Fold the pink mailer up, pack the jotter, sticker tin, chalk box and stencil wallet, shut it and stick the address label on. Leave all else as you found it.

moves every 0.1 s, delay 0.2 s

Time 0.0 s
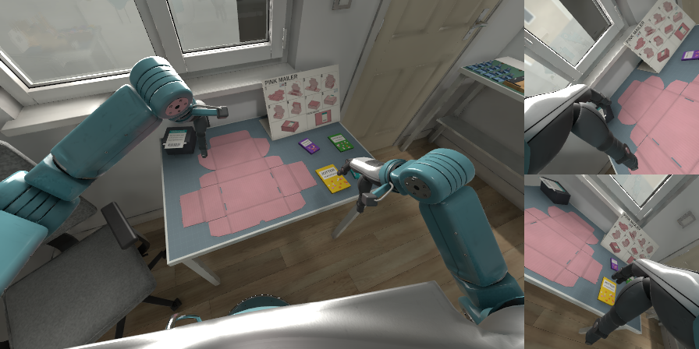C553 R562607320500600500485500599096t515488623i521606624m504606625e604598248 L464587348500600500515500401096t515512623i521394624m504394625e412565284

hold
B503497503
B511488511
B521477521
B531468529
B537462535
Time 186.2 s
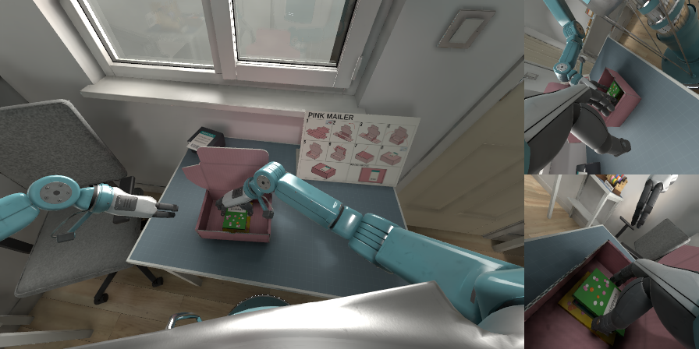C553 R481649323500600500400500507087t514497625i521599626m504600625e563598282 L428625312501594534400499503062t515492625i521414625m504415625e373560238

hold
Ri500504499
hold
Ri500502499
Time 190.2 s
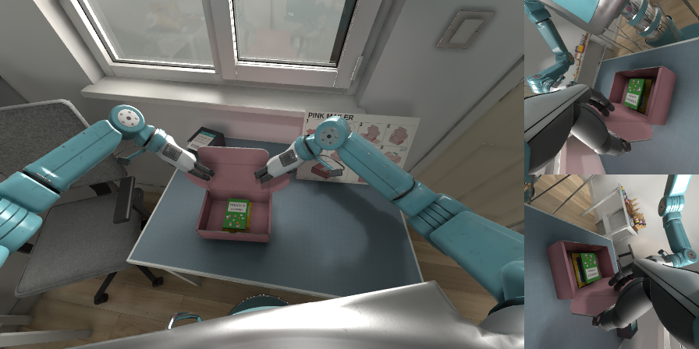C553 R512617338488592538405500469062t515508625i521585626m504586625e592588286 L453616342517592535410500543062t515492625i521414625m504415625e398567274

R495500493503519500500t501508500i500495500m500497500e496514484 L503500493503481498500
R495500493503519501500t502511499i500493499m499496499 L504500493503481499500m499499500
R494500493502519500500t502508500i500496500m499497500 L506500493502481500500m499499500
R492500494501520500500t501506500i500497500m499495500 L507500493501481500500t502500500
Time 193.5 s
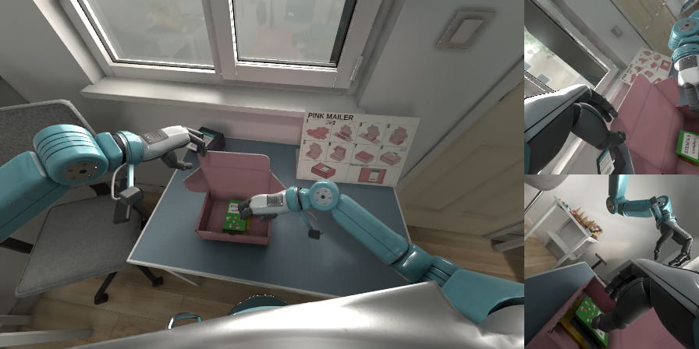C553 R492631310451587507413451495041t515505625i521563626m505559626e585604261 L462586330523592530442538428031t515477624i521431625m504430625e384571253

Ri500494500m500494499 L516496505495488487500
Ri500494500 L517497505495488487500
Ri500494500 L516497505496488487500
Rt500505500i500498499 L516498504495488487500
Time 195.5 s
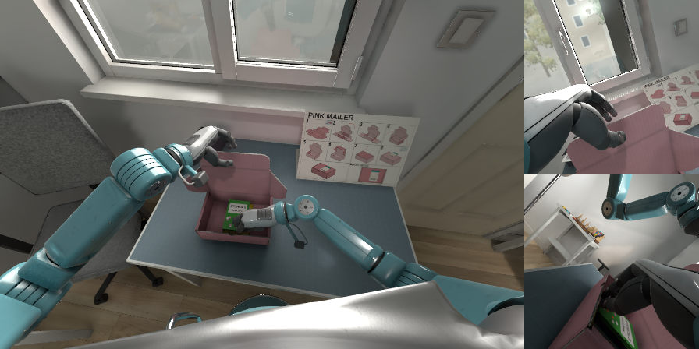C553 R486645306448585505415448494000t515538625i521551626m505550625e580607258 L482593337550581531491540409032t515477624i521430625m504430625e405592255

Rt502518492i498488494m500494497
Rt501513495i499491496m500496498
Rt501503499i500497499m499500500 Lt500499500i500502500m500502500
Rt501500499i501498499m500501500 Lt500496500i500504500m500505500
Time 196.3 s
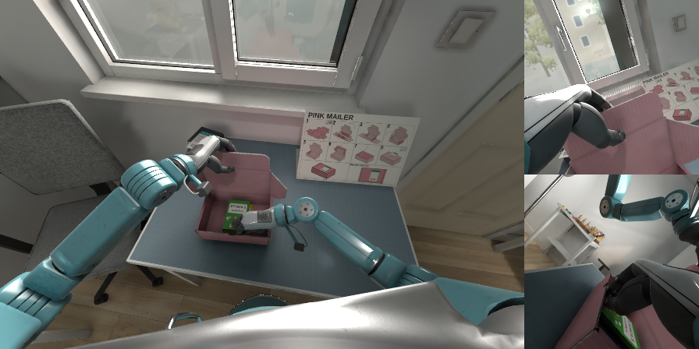C553 R486645306448585505415448494000t514541623i522550625m504549624e580607258 L482597337550581531492540409024t516473624i521434625m504435625e405593253

Lt500497500i500505500m500505500
Lt500497500i500505500m500505500
Lt499497500i500505500m500505500
Lt499496500i500505500m500505500
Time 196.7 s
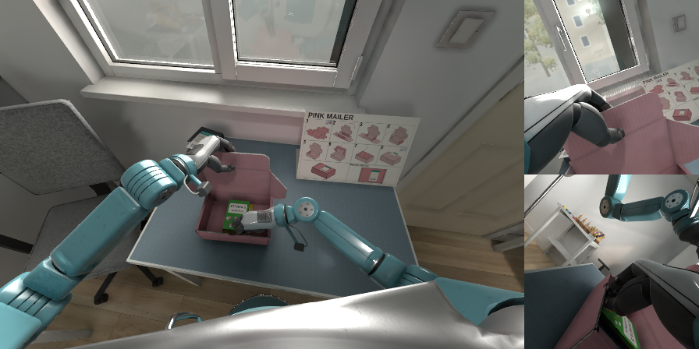C553 R486645306448585505415448494000t514541623i522550625m504549624e580607258 L482597337550581531492540409015t516470624i521439625m504440625e405593253

Li500505500m500506500
Lt500496500i500505500m500506500
Lt500496500i500506500
Lt500496501i500505500
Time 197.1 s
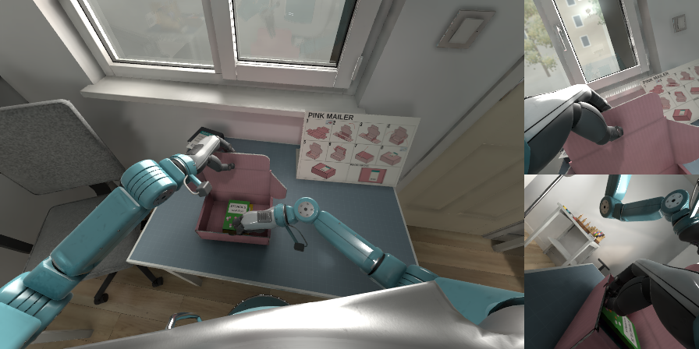C553 R486645306448585505415448494000t514541623i522550625m504549624e580607258 L482597337550581531492540409005t515466624i521445626m504447626e405593253

Lt500496500
Lt501495498i500505498m500503499
Rt501503500 Lt502480491i499514493m501507496
Lt504468484i498522488m501511494
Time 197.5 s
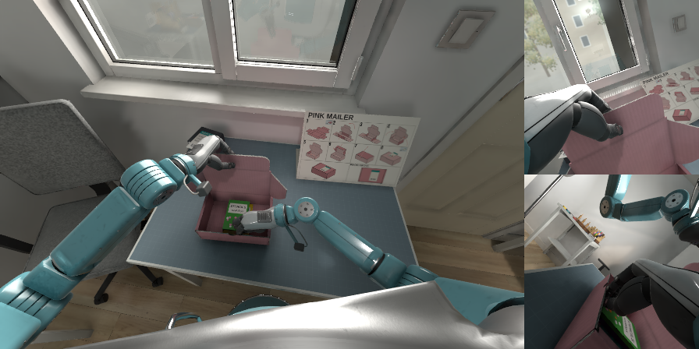C553 R486645306448585505415448494000t514541623i522550625m504549624e580607258 L482597337550581531492540409001t515464625i521447626m504450625e405593253

Lt505465482i498523487m501511493
Lm501512494
Lt504467483i498523488
Lm500512493
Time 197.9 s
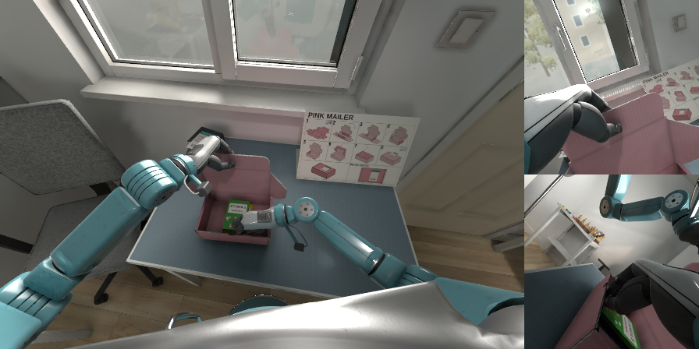C553 R486645306448585505415448494000t515541624i522551625m504550624e580607258 L482597337550581531492540409000t516461623i521449625m505451625e405593253

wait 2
L500500499508500499500
L500500497516500498500
L500501494519500498500
L500501494520500498500
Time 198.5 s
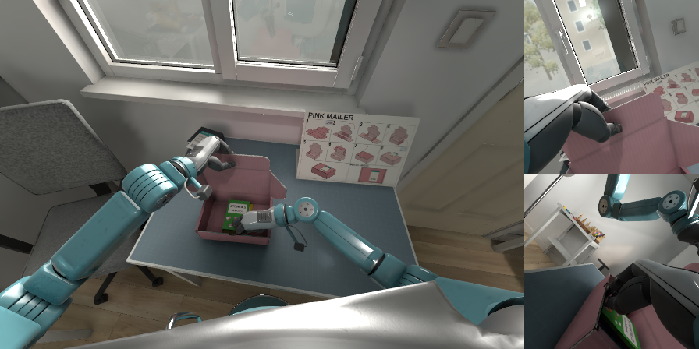C553 R486645306448585505415448494000t515541624i522551625m504550624e580607258 L482597337551577539492550414000t516462624i521449625m504451625e406596248

L500502493521500498500
L499503493521500498500
L500504493520500498500
L500505493520500498500
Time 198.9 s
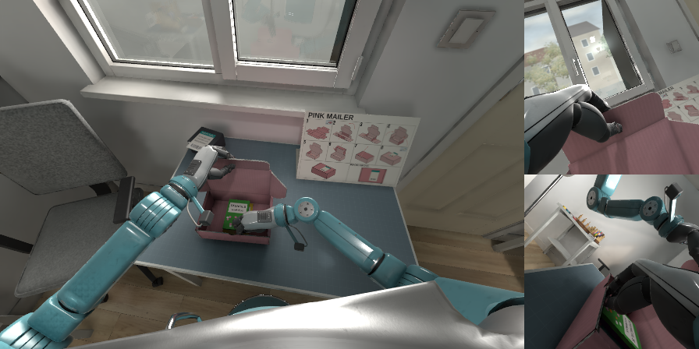C553 R486645306448585505415448494000t515541624i522551625m504550624e580607258 L482598335553561559493572431000t516462624i520449625m504452625e410602235

L500506493521500498500
L500506493521500498500
L500506494520500497500
L500507494520500497500
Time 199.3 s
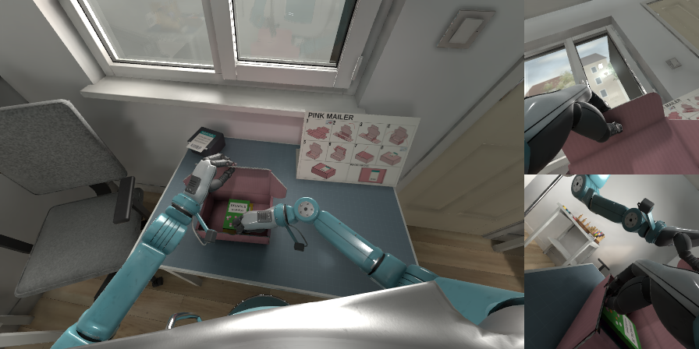C553 R486645306448585505415448494000t515541624i522551625m504550624e580607258 L481599332554541574495589454000t516462624i520449625m504452625e421608223

Rt500502499 L499508494521500498500
L499510494520500498500
L500513496515500498500
L500515498510500499500
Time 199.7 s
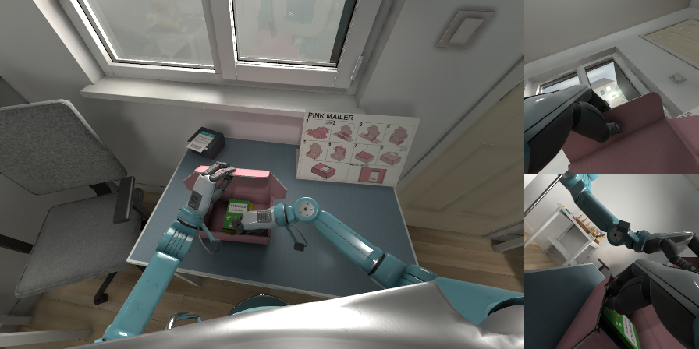C553 R486645306448585505415448494000t514541624i522551625m504550624e580607258 L481602330555517582498598481000t516461623i520449625m504451625e433610220

L500518500505500499500
L500519503502500500500t503470484i498525487m501514492
L500515503
hold
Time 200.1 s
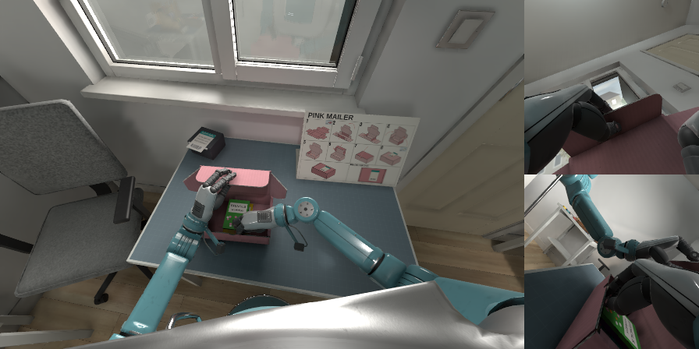C553 R486645306448585505415448494000t514541623i522551625m504550624e580607258 L481606329555506583500600493000t515460623i521449625m504448626e437611223

Li498522488m500517491
hold
L500505502497500500500t503475489i498517492m499513493
L500501502494500501500t501491497i500506498m501505498
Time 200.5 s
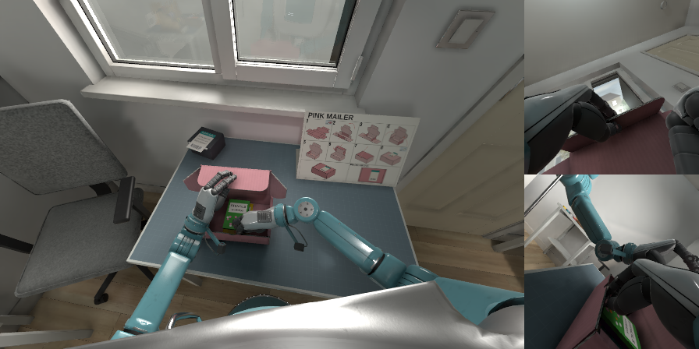C553 R486645306448585505415448494000t514541623i522551625m504550624e580607258 L481607329555505583500600494000t514461623i521450625m504448626e438611224

L500497501490500501500t501500500i500499500m501500500
L501494500489500501500t500501500i500498500m500499500
R500498500 L501491499489500501500t500499500i499500500
R504487502 L500489495489500501500t500500499i500501499
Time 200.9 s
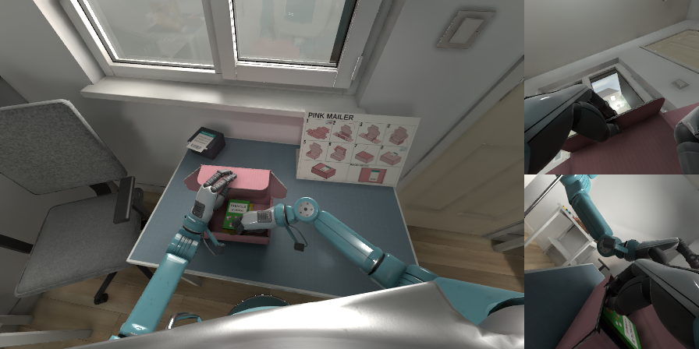C553 R486645306448585505415448494000t514541623i522551625m504550624e580607258 L481606329555514583499599484001t515463624i521448626m506447626e435610220

R510475503 L499486490488500501500t500503499i500498499m501497499
R522472502t500495501i500506501m500507502 L499483483485501501500t500510500i500486500m500489499
R534475499t500482502i502520503m500516502 L497480478483501501500t500517500i500480499m499484500
R543479496t501473501i501525501m500525501 L493481479482500502500t500519501i499476498m498482500
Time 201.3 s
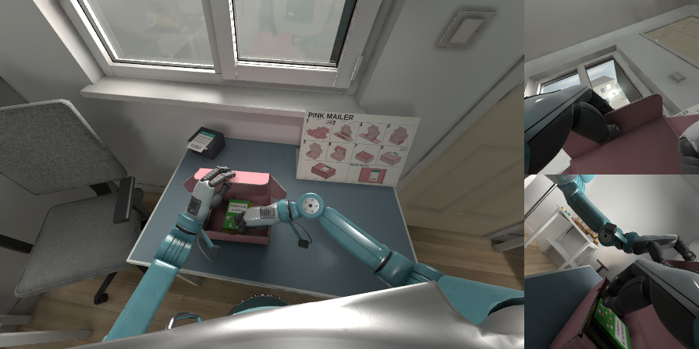C553 R491637306448585505415448494000t514541624i522551625m504551625e586605258 L481601325554530578497594466007t515466623i521444625m506444625e427609214

R549481494i499524499m500519499 L488483483482500502500t500518500i500482499m498483500
R551482494m500516499 L482487489481500501500t500510501i500490501m499487500
R550482495m500509500 L477489494481500501500t500504500
R541482499499503501500m500506500 L475491498481500502500i500500501m500497500e448470521
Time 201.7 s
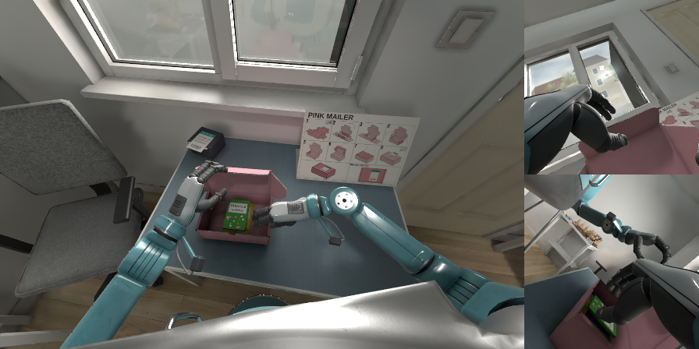C553 R511628304448585505415448494046t515515625i521578626m504574625e603598253 L476594317554551567495581442050t515486624i521420625m504423625e409602212

R531481504497508502500 L474493501481501503500
R520482507495512502500 L470495511485505504500
R511484509494515503500 L466497521489509505500
R505488509495514503500 L468499526493509505500
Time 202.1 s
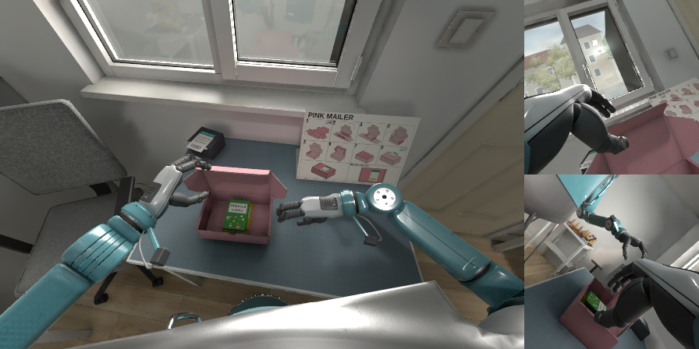C553 R525620305447584507416446505052t515513624i521580625m504580625e613590247 L465592317553569550490564423052t515487624i521419626m504420625e387586223

R503490508497511502500 L473500524495508504500e477456526
R502491508497510501500 L478500522496508504500e484462523
R502492507497509501500 L481499520497508503500e488462524
R501494505498507501500 L485499516498506502500
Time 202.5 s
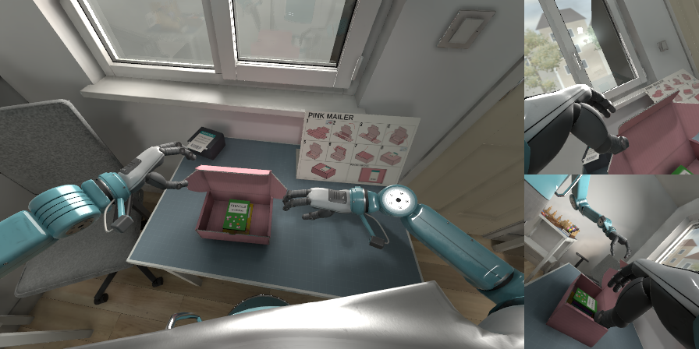C553 R526615309446583512420445523052t515513624i521580625m504580625e616589244 L453592327553576537475555421052t515487624i521419626m504420625e375566235

R501495503499505501500 L488500513499504502500
R501496503499504501500 L491501510499503502500e497480512
R501496503498504501500 L490500510498503502500e499486510
R500496503498504501500 L491500510498503502500e501496507
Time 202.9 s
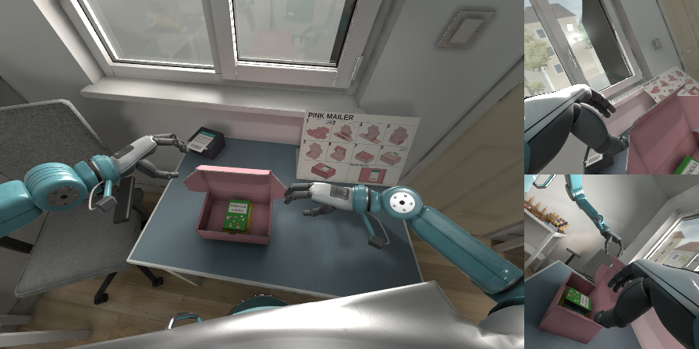C553 R527613311446583515423444531052t515513624i521580625m504580625e616588243 L447592333553579531468553421052t515487624i521419626m504420625e372554242

R501496503499504501500 L491500510499503501500e503506504
R501497503499504501500 L492501509499504501500
R501496502499504500500 L492500509499504502500
R501493505498506501500 L496506513499504502500
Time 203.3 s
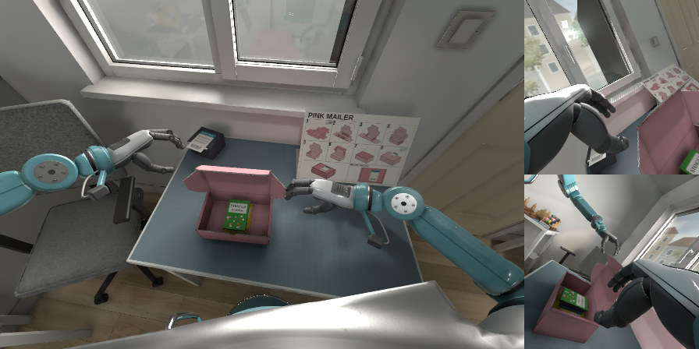C553 R527611312445582516426444537052t515513624i521580625m504580625e617587243 L443593337553580527463550422052t515487624i521419626m504420625e373555244

R503489509496512502500 L506518521499504501500
R503485512494516503500e493508492 L512529522498503501500
R503483513494518503500 L511533513
R503482513494518503500 L506534503
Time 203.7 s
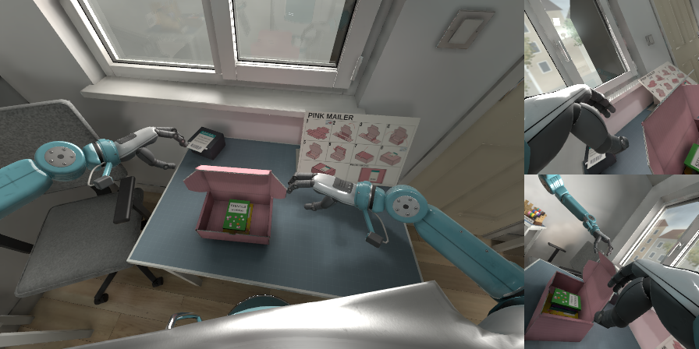C553 R528607316446582520434445551052t515513624i521580625m504580625e616588241 L445599344553582522458548423052t515487624i521419626m504420625e379562252

R503482513494518503500 L503534499
R503483514494518503500 L502528498
R503484514494518503500 L501515499
R500487515494517502500 L500504500
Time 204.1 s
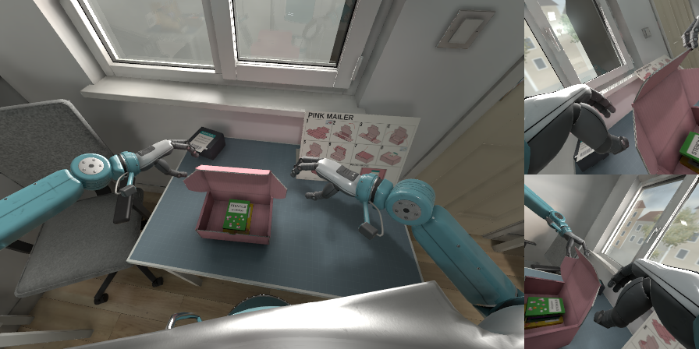C553 R530599322449582526453448571052t515513624i521580625m504580625e606597238 L447613345553582522458548423052t515487624i521419626m504420625e383571252

R495491519495515502500
R487499525497511502500
R477511531499506501500
R475522527
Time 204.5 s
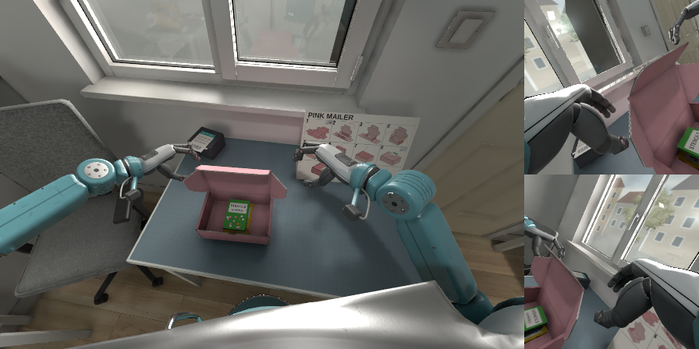C553 R528596330452582531471452583052t515513624i521580625m504580625e591605243 L447614345552582522458548423052t515487624i521419626m504420625e384571252

R483529515
R492532504
R496534499
R498528499
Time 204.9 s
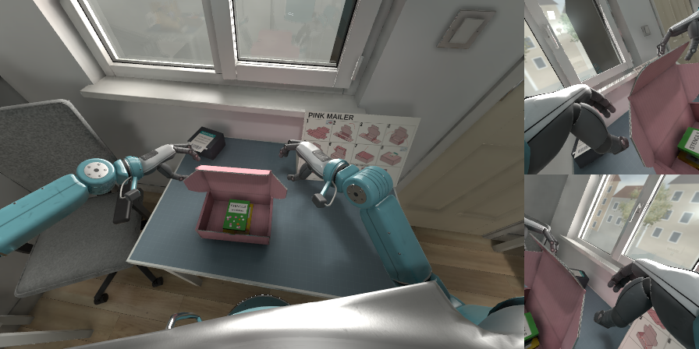C553 R520607338453582531473452583052t515513624i521580625m504580625e584607245 L447614345552582522458548423052t515487624i521419626m504420625e384571252

R499515499
hold
hold
hold
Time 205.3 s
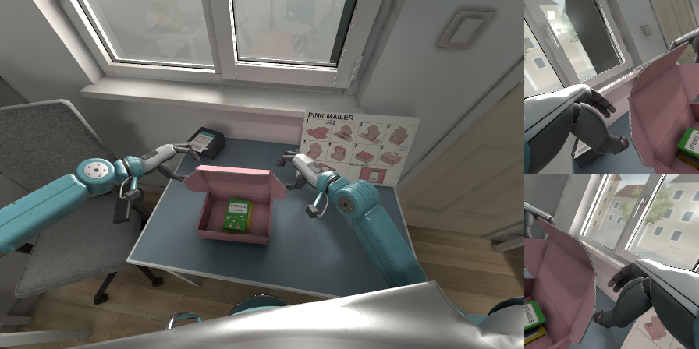C553 R520614337453582532473452583052t515513624i521580625m504580625e584608242 L447614345552582522458548423052t515487624i521419626m504420625e384571252

R494500496499500500500 L506500494
R488500492 L511501489499501500500
R485500489499501500500 L513501487
R484500490 L513500487e495491499
R483501491 L514500488t501500500
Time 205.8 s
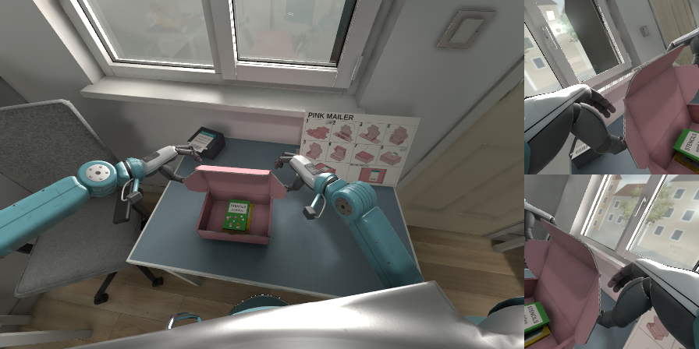C553 R516614335453582531473453584052t515513624i521580625m504580625e580609240 L449614342553582521457547423052t515487624i521419626m504420625e383570251

R483501492501500500500t501500500e495501498 L515501489501500500500
R484502492503500500500e502500498 L515502489503500500500
R486503491505500500500t502500500e503500494 L514503488505500499500t503499501
R490506487509500499500t503500500 L510505485508501498500
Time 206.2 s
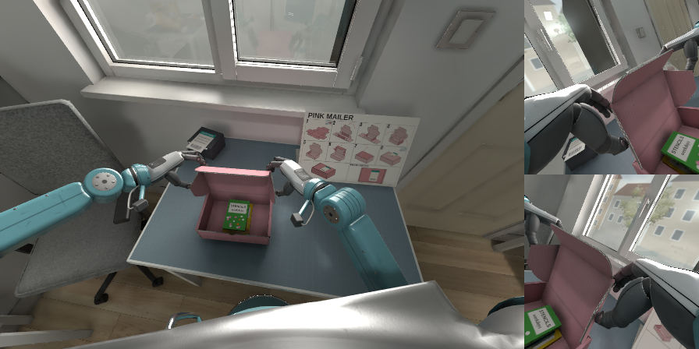C553 R510615331453582532473452584052t513513624i521580625m504580625e577609238 L455615337552582522457548423053t513487624i521419626m504420625e381567251

R494508483512500499500 L504508482511500498500
R496510482511500499500t504500500 L500511482512500499500t503499500
R497512483510500499500 L499512484511500499500
R498513485509500499500 L498514485510500499500t503500500
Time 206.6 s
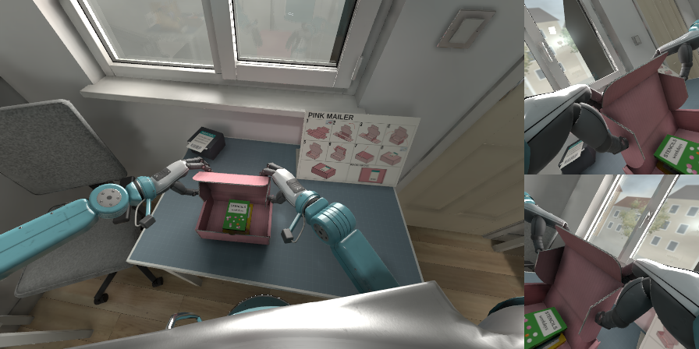C553 R506617326454578543472442576052t514513624i521580625m504580625e577608229 L458617331554578532458558430052t514487625i521419626m504420625e384578240

R499513487509500499500t503500500 L497514486509499499500t503500500
R500509492i500499500 L498509491
R500504497502500500500 L499504497502500500500i500501500
Ri500498500 L500501500i500502500
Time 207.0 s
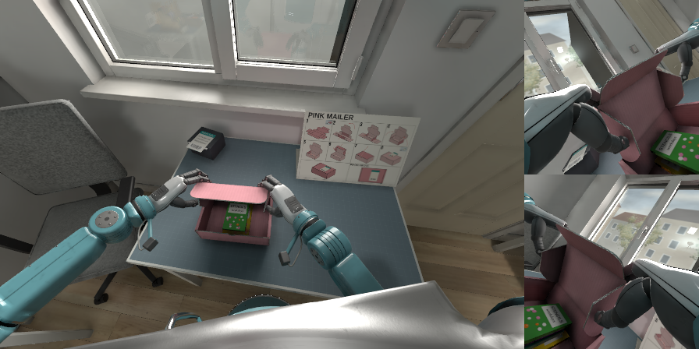C553 R505622320455572553471433568052t516513624i521581625m504580625e577607221 L458621325555572543459568439052t515486625i521419626m504420625e391590228

hold
R500501499 L500502499
R500505495503500500500 L500506495503500499500t501500500
R500510490506500500500t501500501 L499510490506500499500
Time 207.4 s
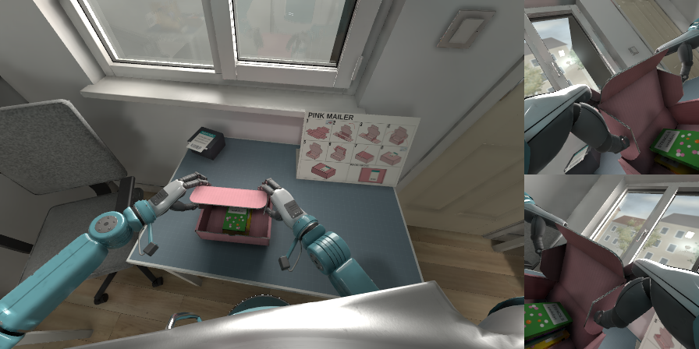C553 R505622320455572553471432568052t516513624i521581625m504580625e577607220 L457622325555572543458568440052t516486625i521419626m504420625e392591227

R500513488508500499500 L498513488508500499500t500501500
R500514490509500499500 L498515490509500499500i500502499
R500516491510500499500i501498500 L498516492510500499500
R501516492511500499500t501500500 L497516493511500499500
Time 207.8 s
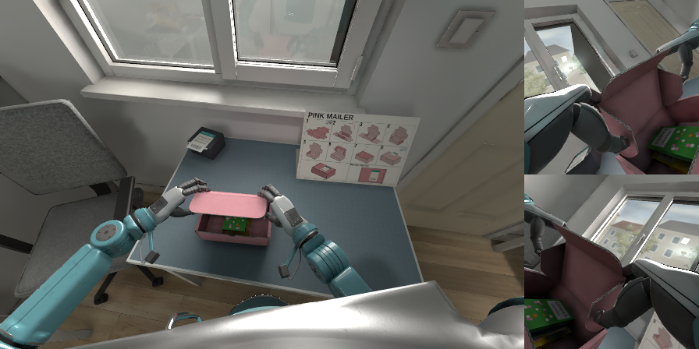C553 R506626317456567559470427561053t516513625i521581625m504580625e576605215 L457626321556567549459574446052t516487624i521419626m504420625e402598219

R504512494509500499500t500500499 L494512495509499499500
R507508496506500499500i500498500 L493508497506499499500
R505504498 L495504499
hold
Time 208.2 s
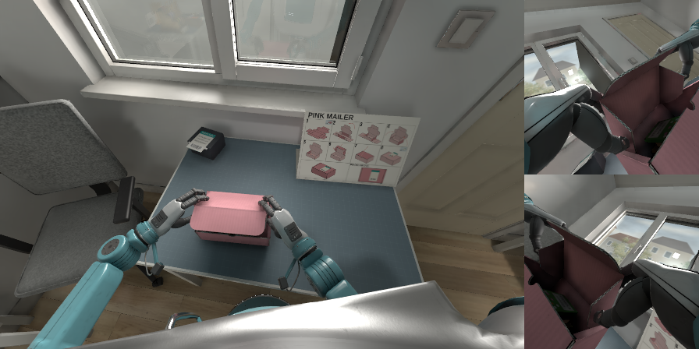C553 R507631314457559568469419550052t516513625i522580625m504580625e574604212 L455631319556558558461581457052t516487624i521420625m504420625e411603215

Lt499499500i500502501
Rt499500500i499497500
L499498500
L494488501497500501500
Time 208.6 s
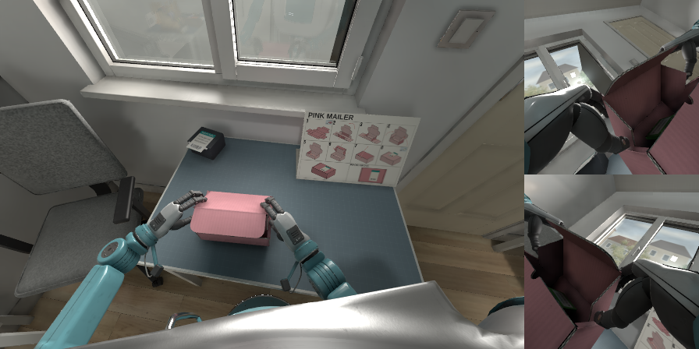C553 R508632314457558569469419549053t516513624i522581625m504580625e575604212 L454631319556558559461582458052t515487624i521419626m504420625e412604215

Rt500498500i499500500m500503500 L490477500494499501500t500501500i500501500m500499500e471484497
R498500503 L490472495490497499500i500499500
R497500505m500502500 L492472490487494498500i500498500
R497502504 L494471488486492497500
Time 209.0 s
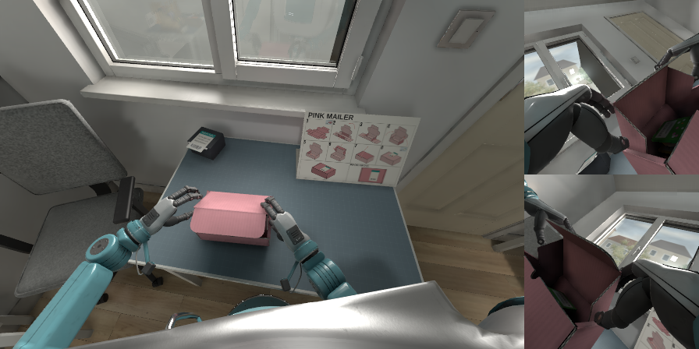C553 R507632314457558569469419549055t515512624i520582626m504582625e574604212 L451624318555563555461578450052t515487624i521421626m504419625e402598213

R498505501i501500500 L496471487485492496500
R499507500t500499501 L500474488485492496500
R500507500t501499501 L505478490486492496500
L512485492487492497500e470452531
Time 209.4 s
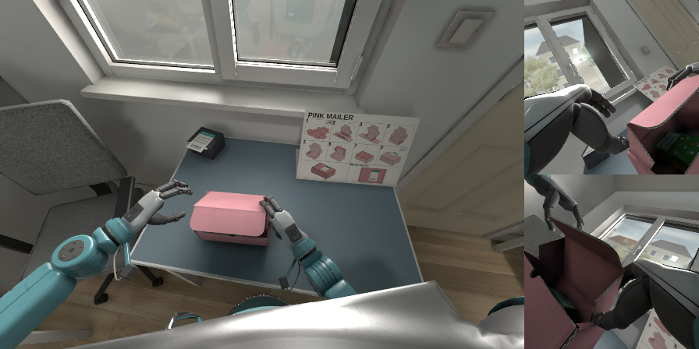C553 R507633315457558569469418549056t514512624i521583625m504583625e573605214 L449612313552572547471566430053t515487624i521419626m504419625e382579214

Rt501496500 L518493493487493498500e484471530
R499504501 L525499494486493498500e495488531
Rt501494500 L532502494485493498500e502498536
L537503494485494498500e507502543
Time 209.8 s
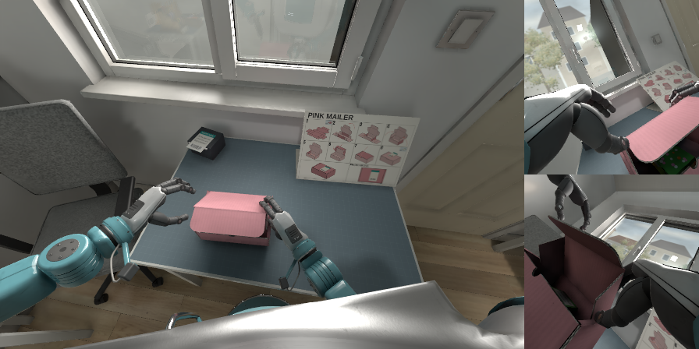C553 R507633315457558569469419549055t515514624i521584625m504583625e574605213 L457608309550578538483552416053t515487624i521419626m504419625e374565227

Rt501493500i500497500 L538504494487495498500e510498552
L536505494491497499500e514497553
Rt501492500 L533507495e518506541
Rt501492500 L526507496e516513524
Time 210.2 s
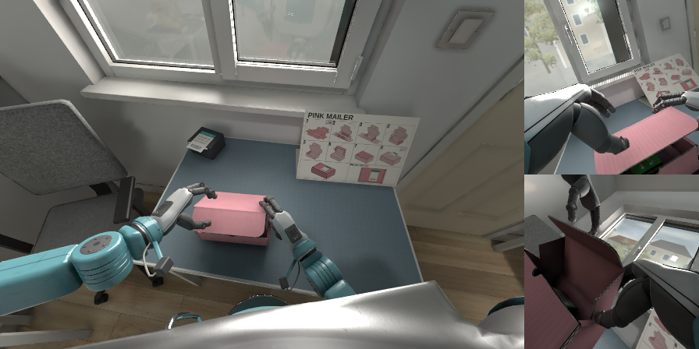C553 R507633315457558569469419549055t515513624i521584625m504583625e573605213 L472610306550582527491536407053t515487624i521419626m504419625e378565247

Ri501497500 Le510509509
Rt501491500 L503501500
hold
Rt501490500 L500500500
